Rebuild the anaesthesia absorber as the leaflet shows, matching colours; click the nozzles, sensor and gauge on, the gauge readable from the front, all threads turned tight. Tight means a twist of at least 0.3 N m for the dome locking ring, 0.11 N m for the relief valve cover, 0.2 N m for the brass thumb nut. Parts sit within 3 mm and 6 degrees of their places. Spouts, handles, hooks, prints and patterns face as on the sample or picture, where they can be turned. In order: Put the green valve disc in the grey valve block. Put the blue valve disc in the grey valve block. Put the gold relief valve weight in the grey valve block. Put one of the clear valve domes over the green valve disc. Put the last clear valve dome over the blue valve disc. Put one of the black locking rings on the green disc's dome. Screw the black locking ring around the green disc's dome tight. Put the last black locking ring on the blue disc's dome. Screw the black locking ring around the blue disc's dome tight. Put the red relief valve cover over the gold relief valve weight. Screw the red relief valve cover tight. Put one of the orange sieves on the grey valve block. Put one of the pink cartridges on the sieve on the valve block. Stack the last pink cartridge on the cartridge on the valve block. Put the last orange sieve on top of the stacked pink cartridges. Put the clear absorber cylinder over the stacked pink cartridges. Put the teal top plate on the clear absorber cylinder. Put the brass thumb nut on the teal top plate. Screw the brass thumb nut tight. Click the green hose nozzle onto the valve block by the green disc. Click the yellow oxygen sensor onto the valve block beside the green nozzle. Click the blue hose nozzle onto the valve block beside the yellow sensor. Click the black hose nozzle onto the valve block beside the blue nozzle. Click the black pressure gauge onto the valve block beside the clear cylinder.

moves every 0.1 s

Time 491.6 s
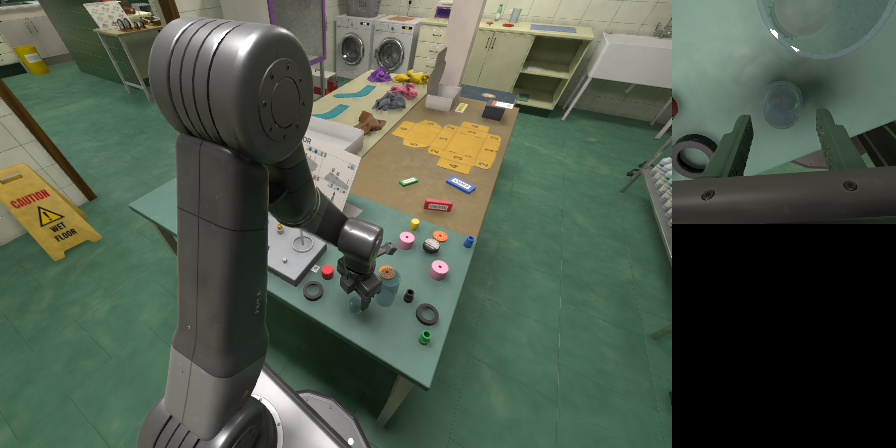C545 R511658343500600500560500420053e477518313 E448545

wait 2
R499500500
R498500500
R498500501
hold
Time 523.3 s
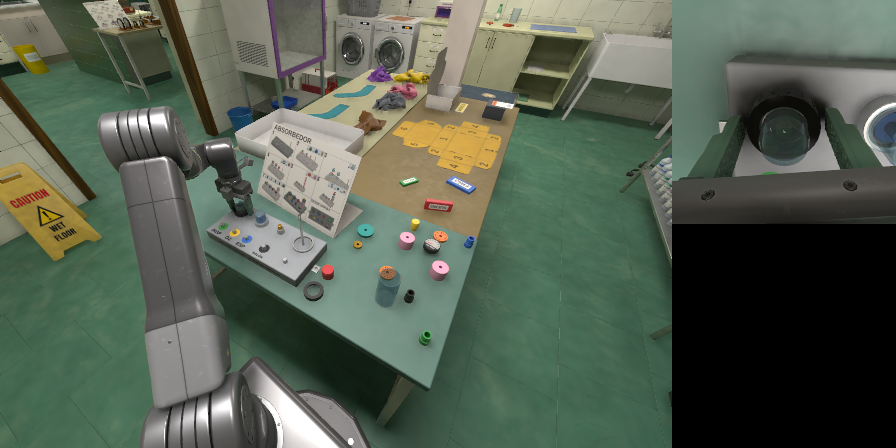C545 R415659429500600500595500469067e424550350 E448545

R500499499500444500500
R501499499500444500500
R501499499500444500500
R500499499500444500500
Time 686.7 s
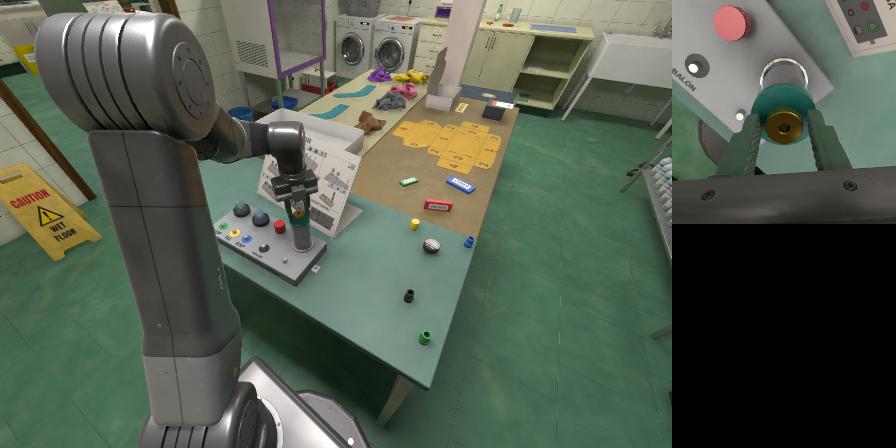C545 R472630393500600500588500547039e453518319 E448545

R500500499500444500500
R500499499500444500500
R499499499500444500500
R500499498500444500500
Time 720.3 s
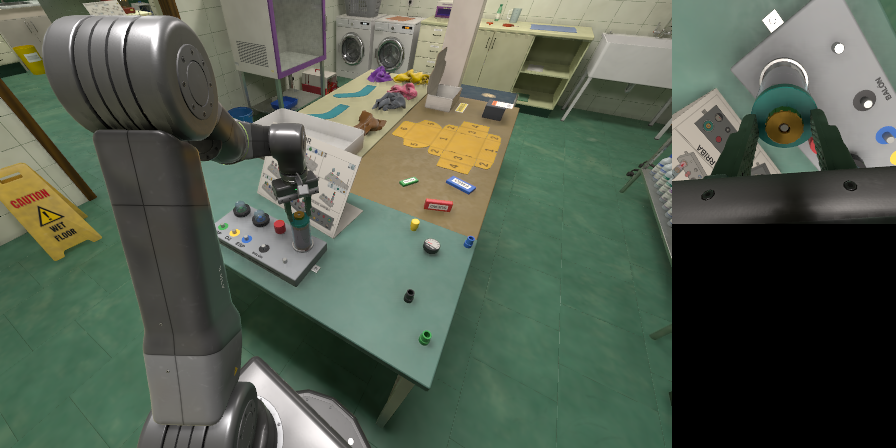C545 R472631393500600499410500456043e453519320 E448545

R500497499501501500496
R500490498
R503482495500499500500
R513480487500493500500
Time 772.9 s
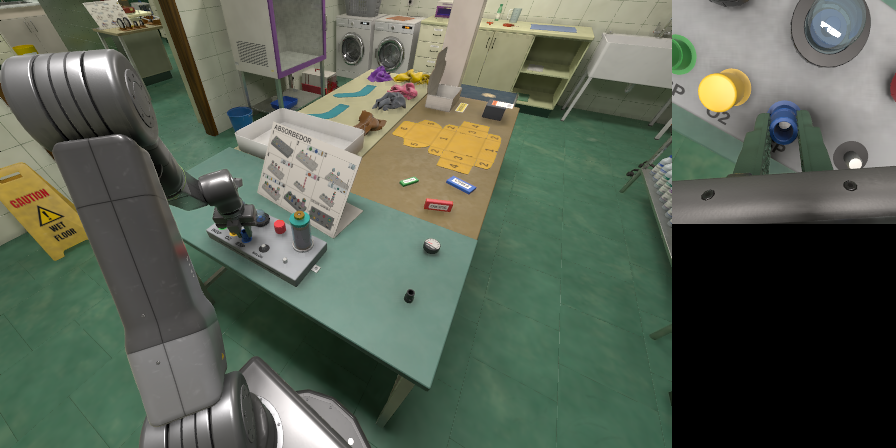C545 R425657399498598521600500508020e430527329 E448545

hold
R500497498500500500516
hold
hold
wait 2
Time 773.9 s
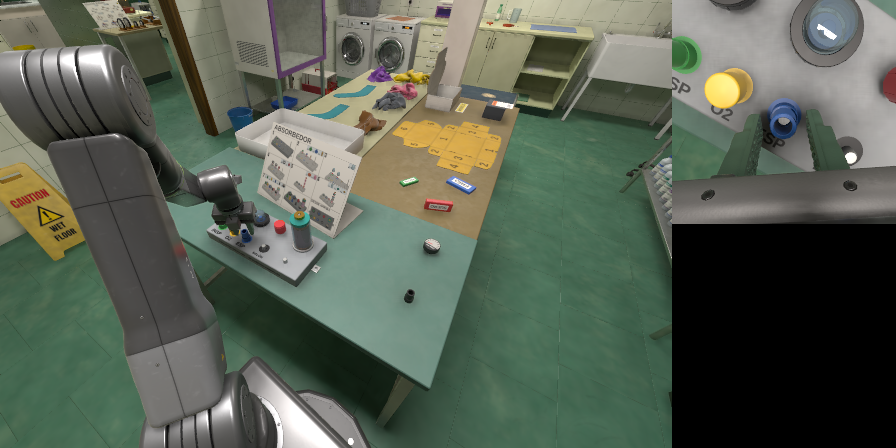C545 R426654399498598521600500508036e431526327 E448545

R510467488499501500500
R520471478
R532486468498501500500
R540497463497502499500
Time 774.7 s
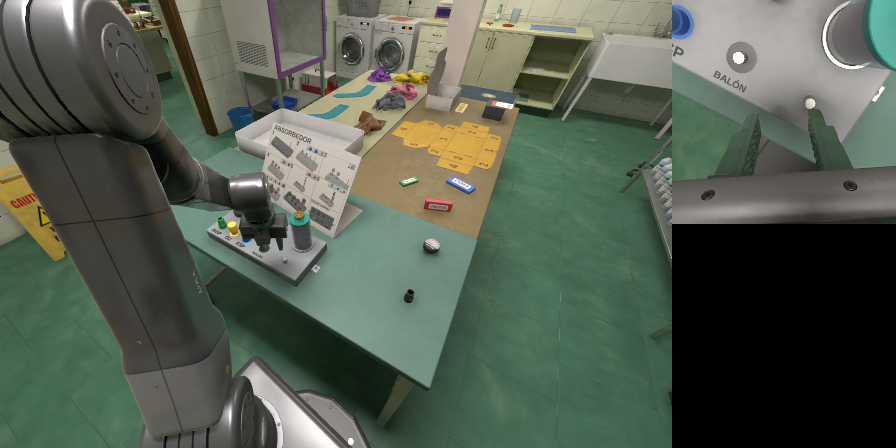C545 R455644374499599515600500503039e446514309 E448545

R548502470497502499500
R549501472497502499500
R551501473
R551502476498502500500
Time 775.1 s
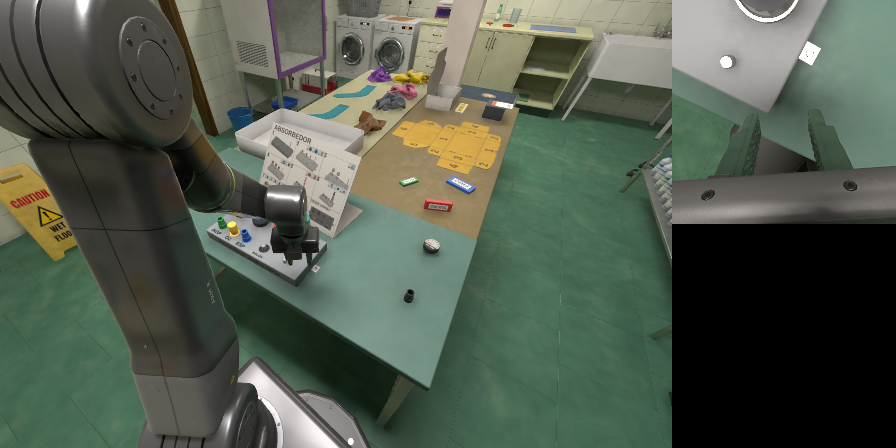C545 R476645362500599512600500501039e454512305 E448545

R552502478497502500500
R553502481497502499500
R555502483497502499500
R555503485497502499500
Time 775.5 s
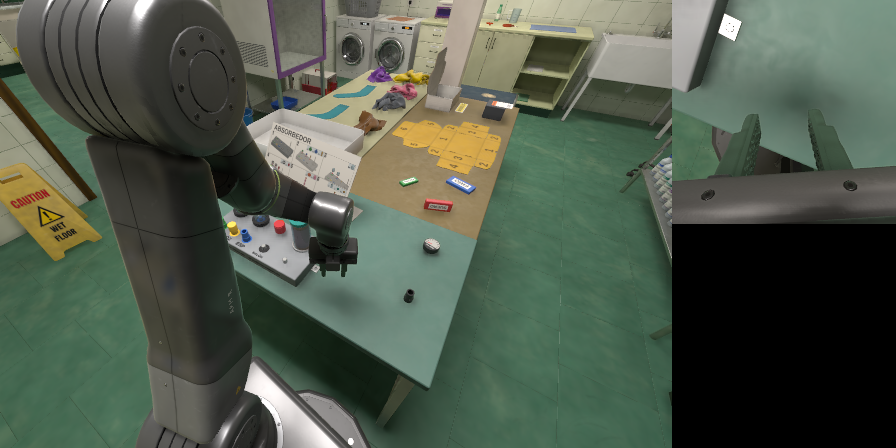C545 R496646355499600509600501498039e465513305 E448545

R555504488497502499500
R555505491498502499500
R556506493498502499500
R557507495497502499500
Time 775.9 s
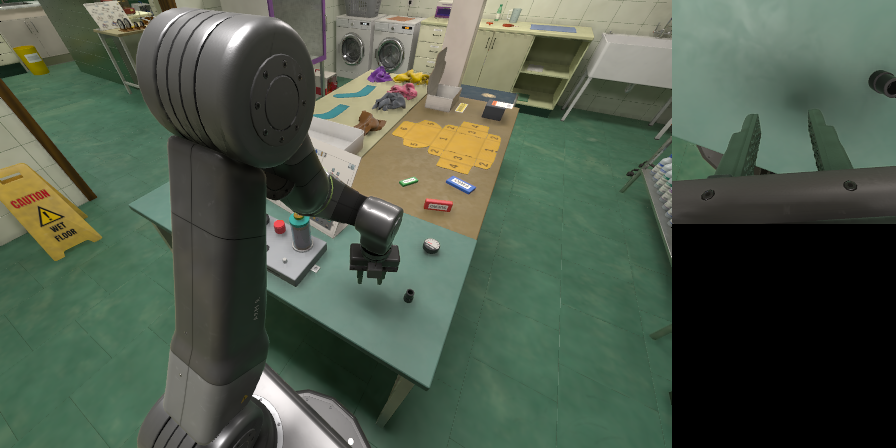C545 R523649350500600505600501495039e477517309 E448545

R556508497497501499500
R554510499497501500500
R550513500498502500500
R538515501498502499500
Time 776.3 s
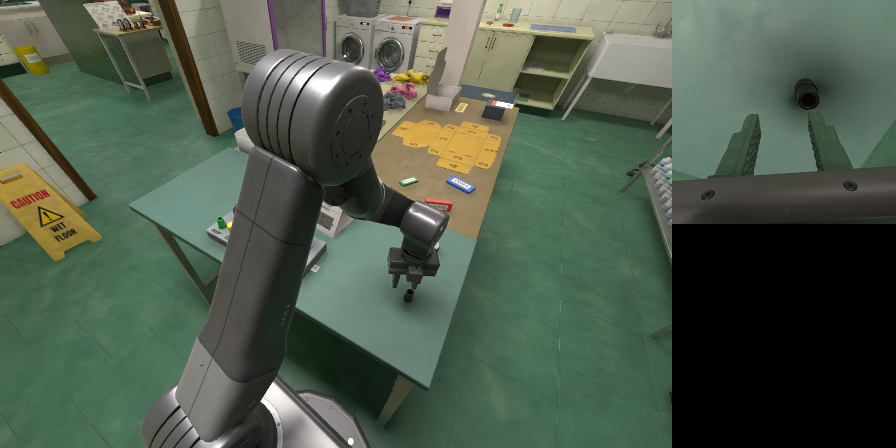C545 R545654349499600501600501492039e492525314 E448545

R522517501
R509513500
R503506500
hold
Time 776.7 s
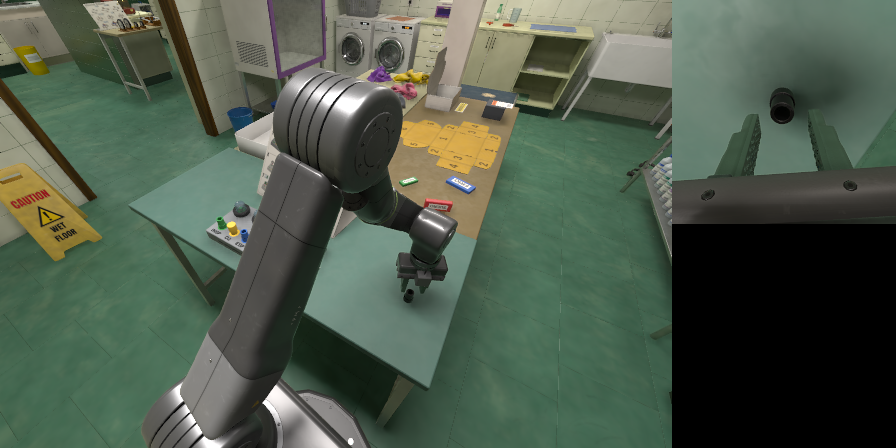C545 R549658350500600500600500492039e498529318 E448545

hold
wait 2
R498500500
R497500501
hold
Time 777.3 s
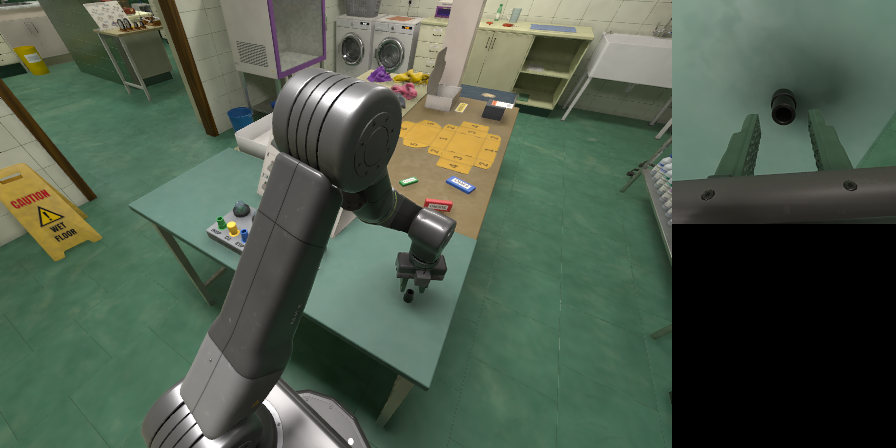C545 R549659350500600500600500492039e498529318 E448545

hold
hold
R499508500
R499516500
R499520500
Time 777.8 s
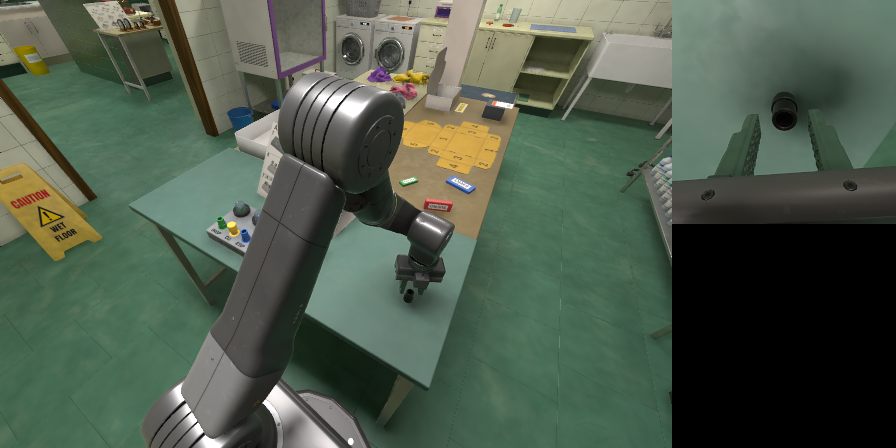C545 R549662350500600500600500492039e499531320 E448545

R499518500
R499511499
R499503499
hold
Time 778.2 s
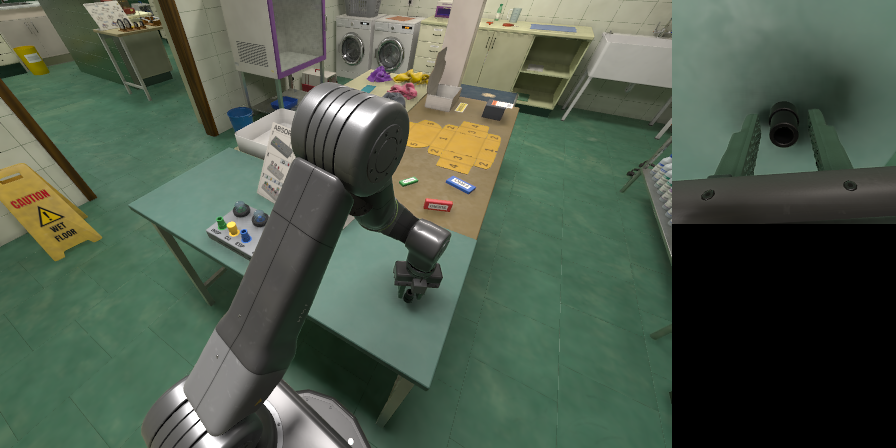C545 R549667350500600500600500492039e501534322 E448545

R499499500500501500460
hold
hold
hold
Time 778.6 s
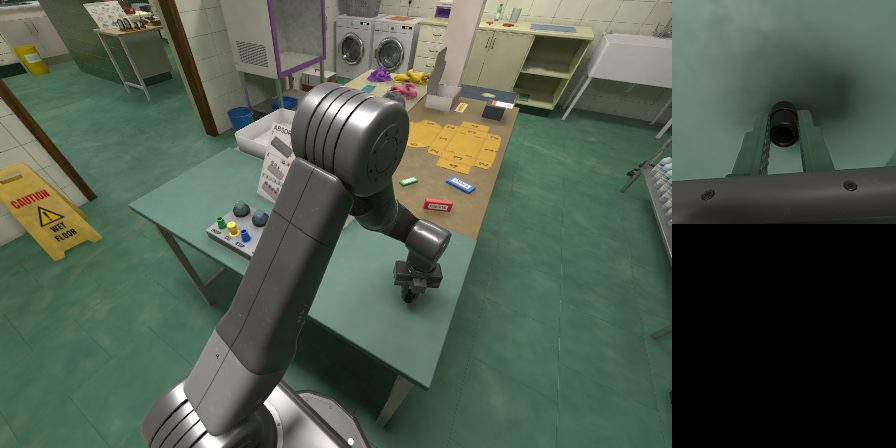C545 R549667350500600500600500491021e501534322 E448545

hold
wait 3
R496491499
R491483499
R476479498
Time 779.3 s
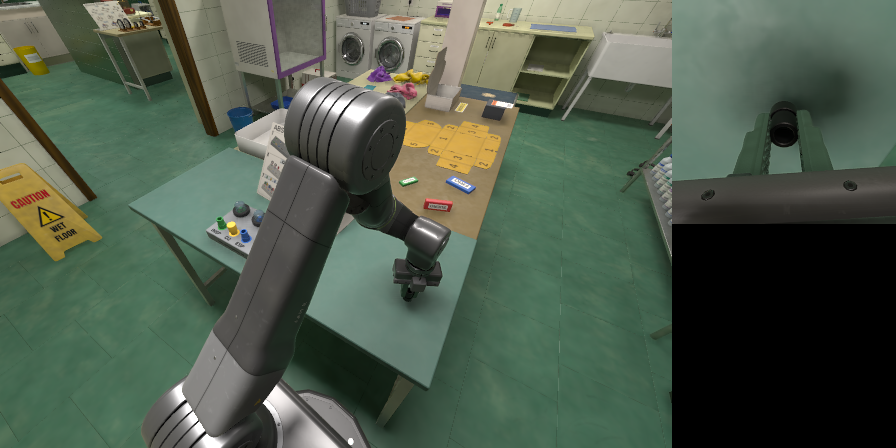C545 R548665350500600500600500491021e499531320 E448545

R461480498
R451483499500501500500
R445487500
R443490502
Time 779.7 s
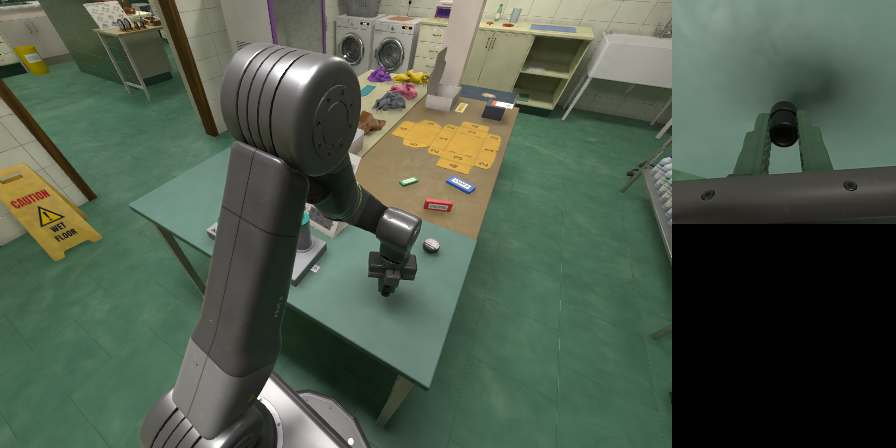C545 R532657349500600500600500490021e485523316 E448545

R444490504500501501500
R444490507500502501500
R444490510
R445490512500501500500
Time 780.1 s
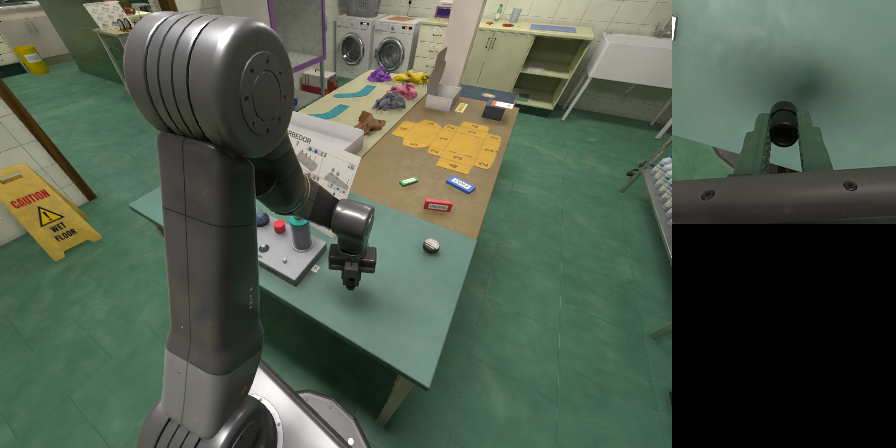C545 R505653352500600500599500488021e471517313 E448545

R446490515
R447490518500501501500
R447490521500501501500
R448490523500501501500
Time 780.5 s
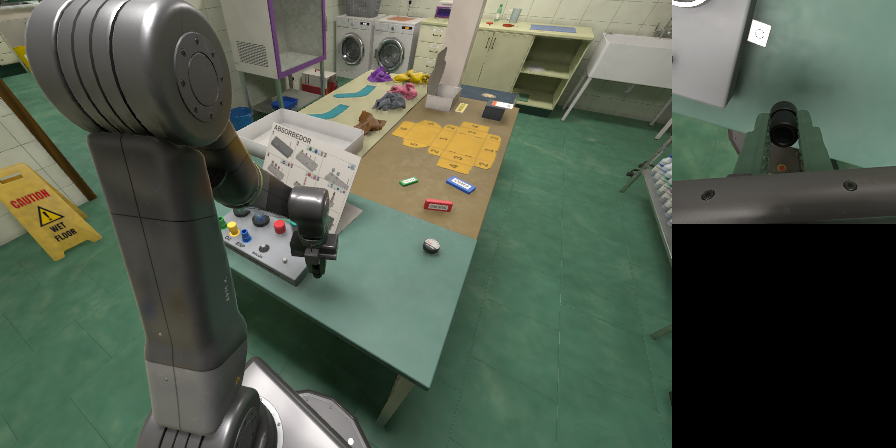C545 R482649360500600500599500487021e458515311 E448545

R450490526
R451490528500501501500
R452490531
R454492533501502500500
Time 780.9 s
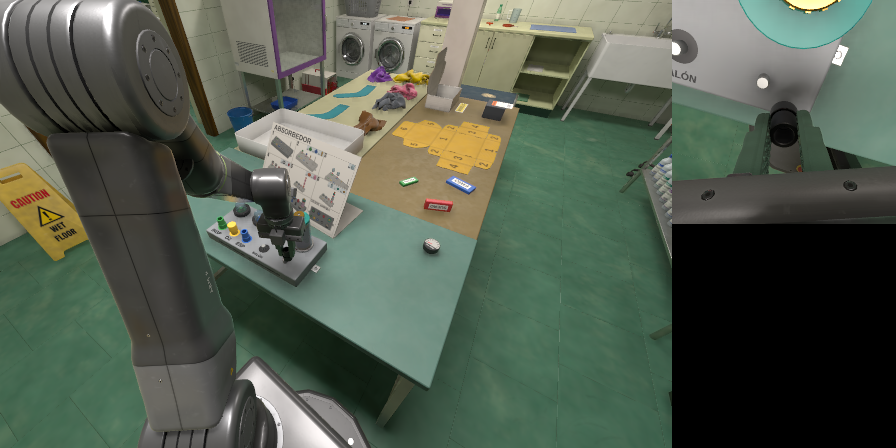C545 R462644372500600499599500486021e449515313 E448545

R456497534
R460506532
R466514529500501501500
R477517521
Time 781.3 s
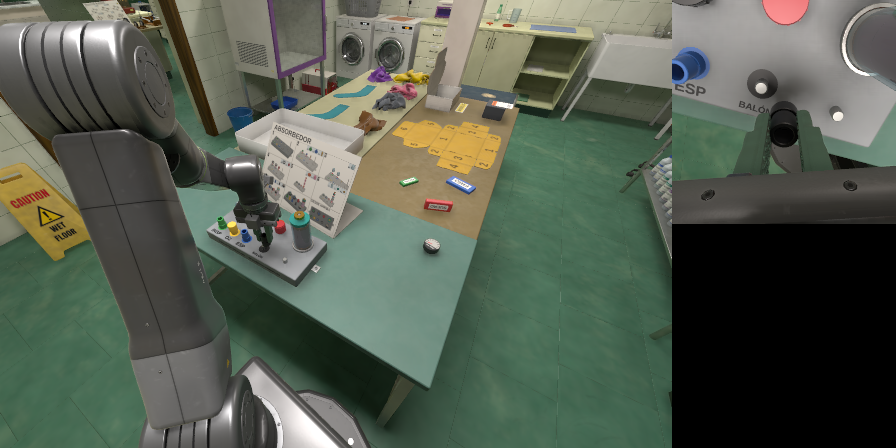C545 R445647385500600500599500484021e441521322 E448545

R487516512
R494510504
hold
hold
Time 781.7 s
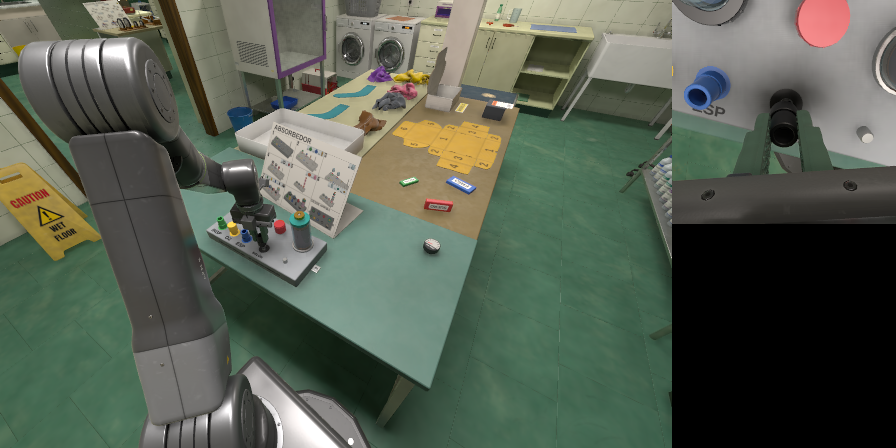C545 R441651389500600500599500483021e439524327 E448545

hold
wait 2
R501499499
R502499498
hold
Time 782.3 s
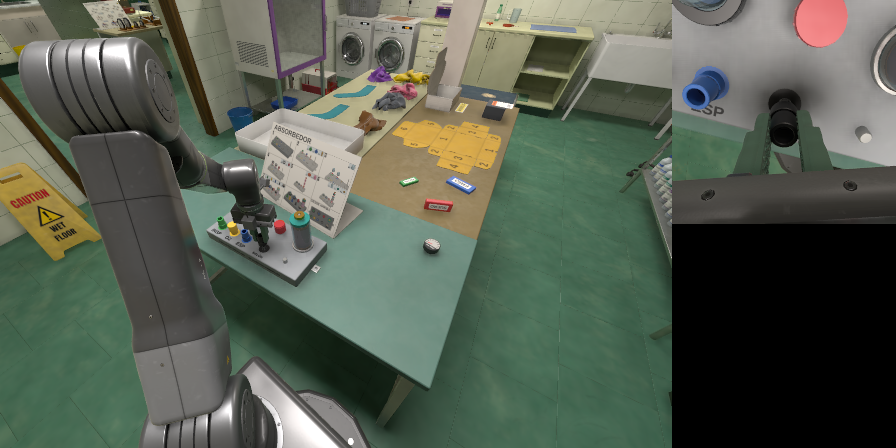C545 R441651389500600500599500483021e439524327 E448545

hold
hold
R500502499
R500506499
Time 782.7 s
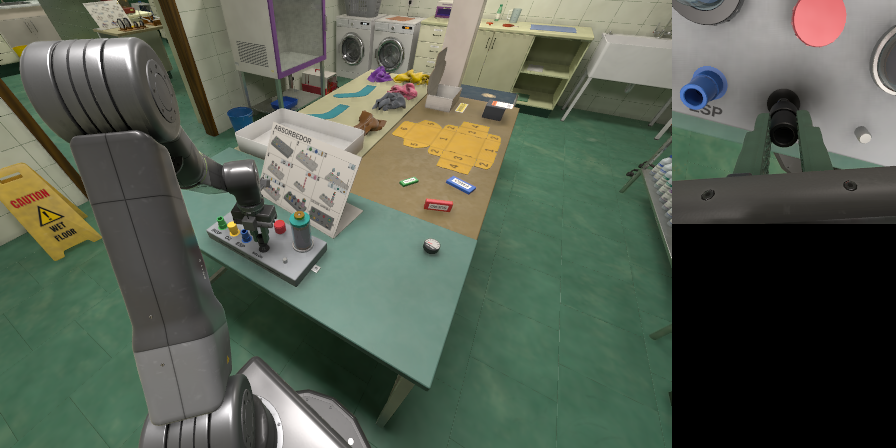C545 R442652389500600500599500483021e439524327 E448545

R500507499
R500505499
hold
hold
hold
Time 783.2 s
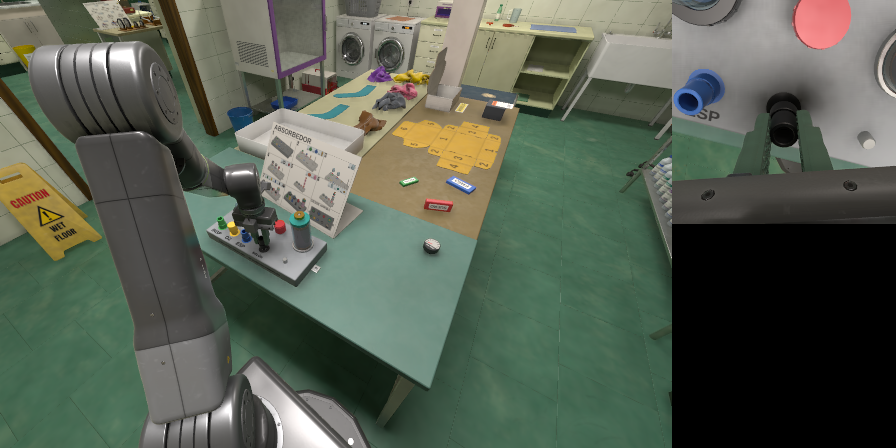C545 R442654389500600500599500483021e439525328 E448545

R500503499
R500507499
R500509498
R500510498
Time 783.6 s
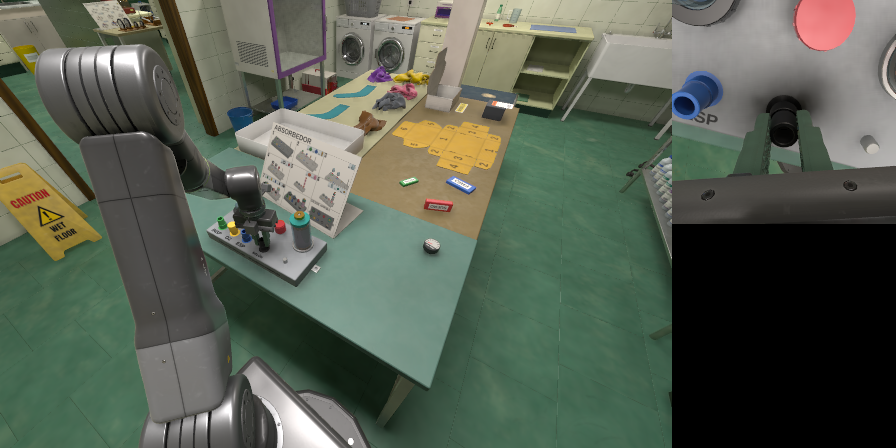C545 R441656389500600500599500483021e438526330 E448545

R500511498
R500513498
R500510498
hold
R500510498500500500500
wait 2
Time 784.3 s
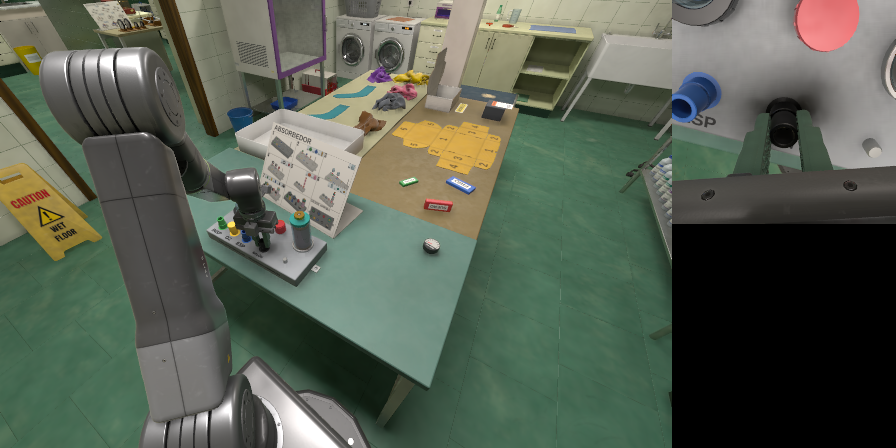C544 R441657389500600501599500483021e438527331 E448545

R500504498
R500499498
R500498498
R500497498
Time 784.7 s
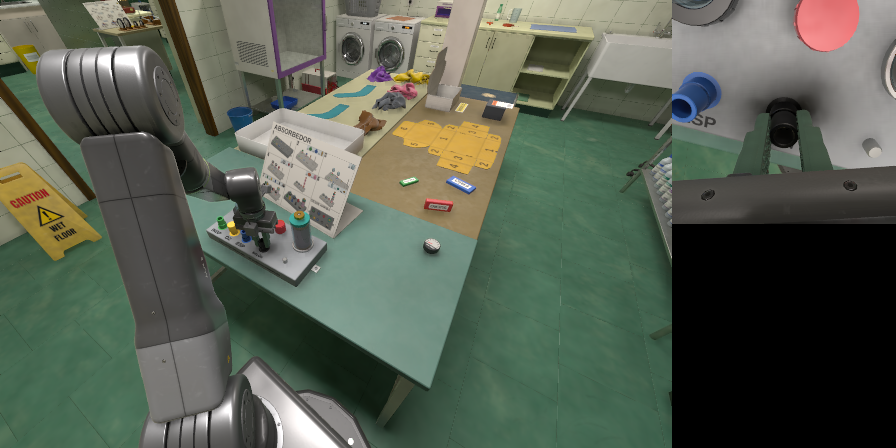C545 R441657389500600501599500483021e438526330 E448545

hold
hold
R500497498500500500515
hold
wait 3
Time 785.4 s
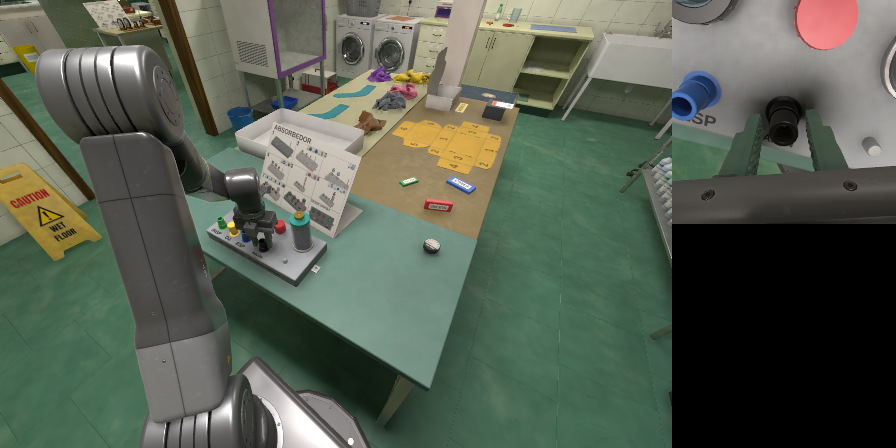C545 R441657388500600501599500483035e438526330 E448545

hold
R500495500
R501487500
R503475497500501500534
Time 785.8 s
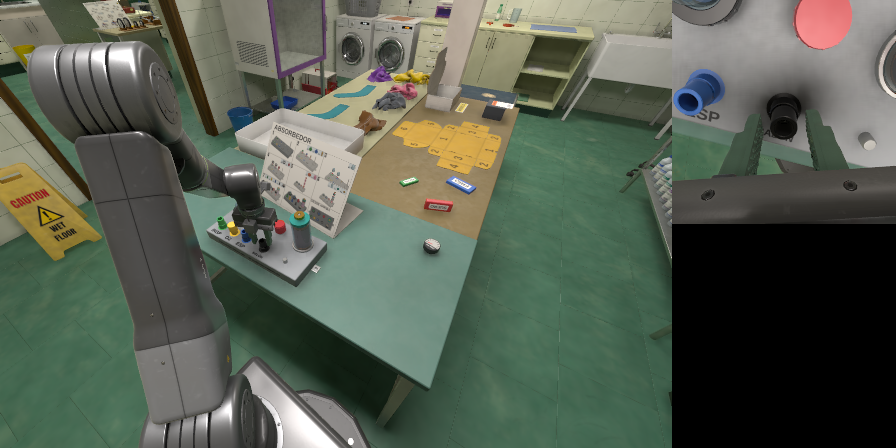C545 R442654389500600501599500483036e438525328 E448545

R507464491500502500500
R517465482500504500500
R530476472500505500500
R540490467500506500500
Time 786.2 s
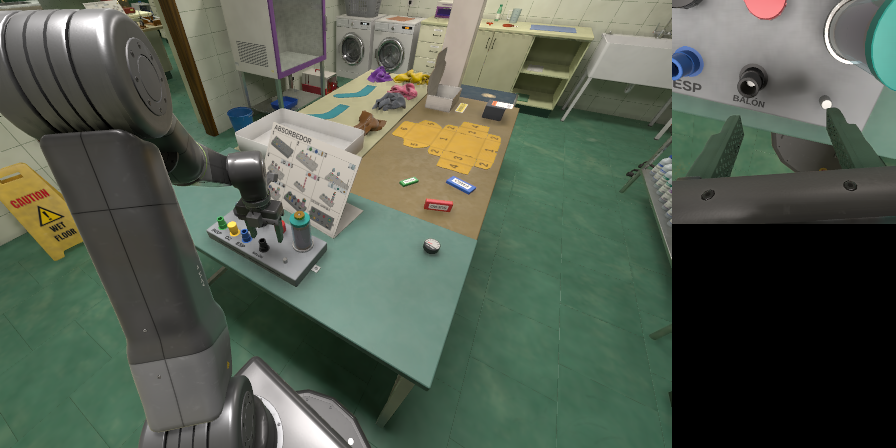C545 R449642382500600501598500478070e444517316 E448545

R545498467500507500500
R547503471500507500500
R550504476499506499500
R552504482499506499500
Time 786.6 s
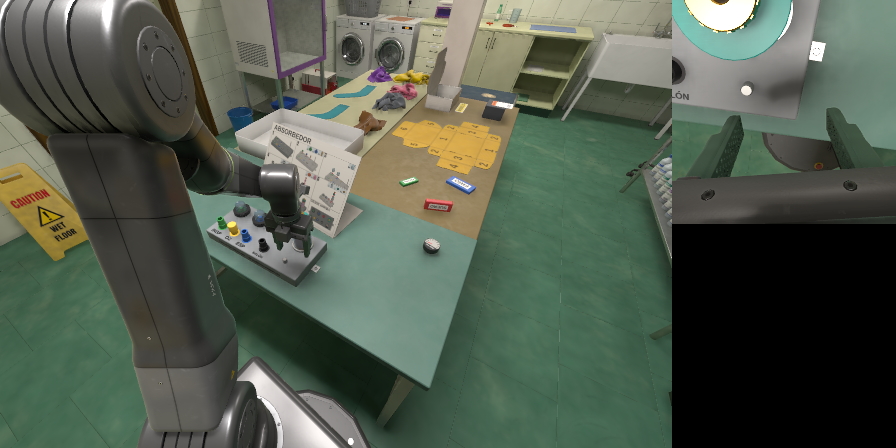C545 R472642369500600500595500468070e452514311 E448545

R554505488500506499500
R555505495500506499500
R555505502500506499500
R554505507500507500500
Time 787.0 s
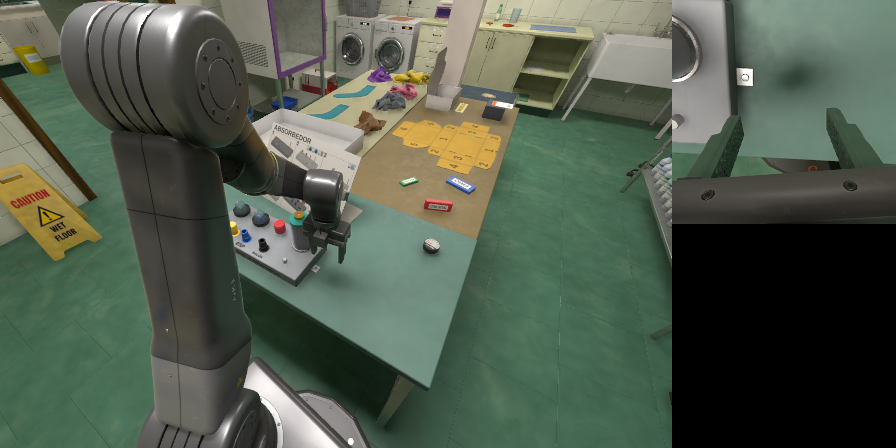C545 R495645368500600500591500459070e463516314 E448545

R554504512500507500500
R553504515500506499500
R552505518500506499500
R551505520500506499500
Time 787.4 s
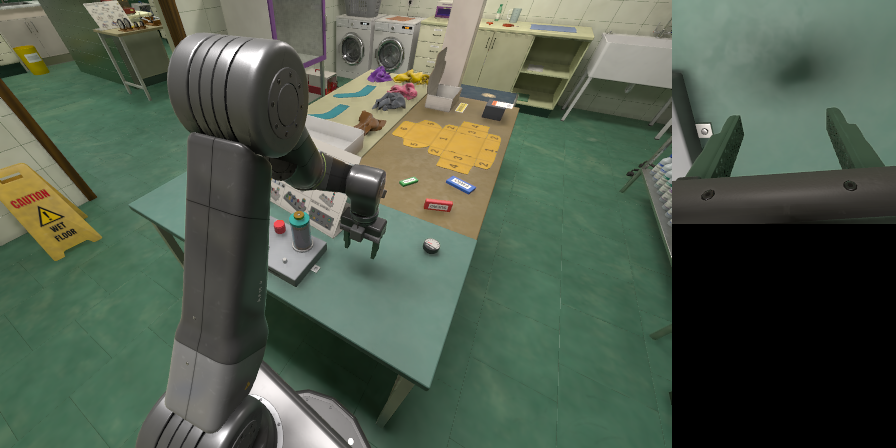C545 R518647375499600500587501451070e475522321 E448545

R551505521500506499500
R550504521500507499500
R550504522500507500500
R550505522500506500500
